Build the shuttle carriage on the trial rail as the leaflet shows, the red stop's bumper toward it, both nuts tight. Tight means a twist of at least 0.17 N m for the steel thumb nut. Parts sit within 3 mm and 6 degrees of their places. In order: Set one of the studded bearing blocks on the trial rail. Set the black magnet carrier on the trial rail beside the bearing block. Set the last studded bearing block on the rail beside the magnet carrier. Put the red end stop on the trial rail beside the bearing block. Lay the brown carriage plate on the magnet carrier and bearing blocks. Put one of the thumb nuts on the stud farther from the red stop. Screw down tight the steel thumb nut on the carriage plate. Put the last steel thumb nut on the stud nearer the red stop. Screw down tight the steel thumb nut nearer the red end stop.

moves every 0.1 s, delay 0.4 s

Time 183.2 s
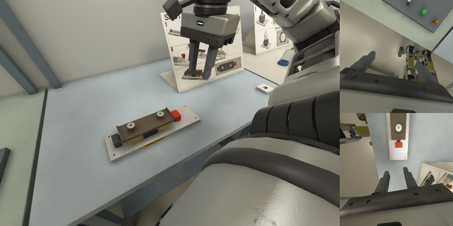C545 R524546333500600500435500576038e588524330 L404552216500600500572500569110e402527151 E456545

hold
hold
hold
hold
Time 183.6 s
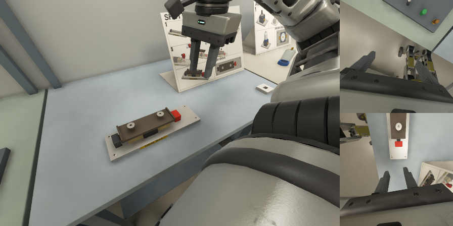C545 R524546334500600500435500576038e588523329 L404552216500600500572500569110e402527151 E456545

hold
hold
hold
hold
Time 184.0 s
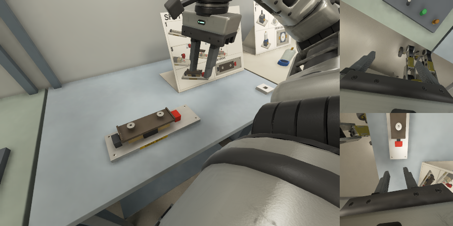C545 R524546334500600500435500576038e588523329 L404552216500600500572500569110e402527151 E456545

hold
hold
hold
hold
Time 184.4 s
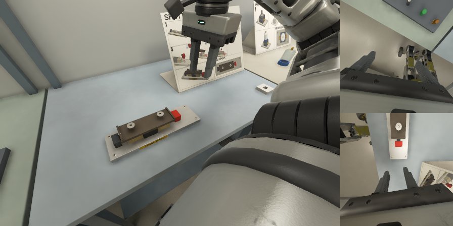C545 R524546334500600500435500576038e588523329 L404552216500600500572500569110e402527151 E456545

done
